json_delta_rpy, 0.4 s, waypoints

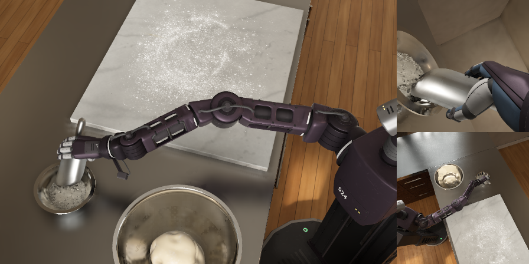R 721 -492 93, 33 -53 -78, 84 -21 50, 59, tips 13 3 104, 17 77 105, 3 72 105, -10 70 102, -23 72 92. Camera 816 290 1229, -32 -49 -81, -86 50 4

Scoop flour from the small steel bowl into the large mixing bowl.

{"arm": {"position": {"x": 3.4, "y": 10.3, "z": -10.8}, "rotation": {"roll": 10.2, "pitch": -4.3, "yaw": -0.9}, "grip": 0.55, "thumb": {"thumb_x": 1.4, "thumb_y": 42.2, "thumb_z": -8.7}, "index": {"index_x": -0.3, "index_y": -29.2, "index_z": -2.8}, "middle": {"middle_x": 0.6, "middle_y": -12.7, "middle_z": -2.2}, "ring": {"ring_x": 0.1, "ring_y": -5.7, "ring_z": -0.6}, "little": {"little_x": 0.0, "little_y": 0.5, "little_z": 0.0}}}
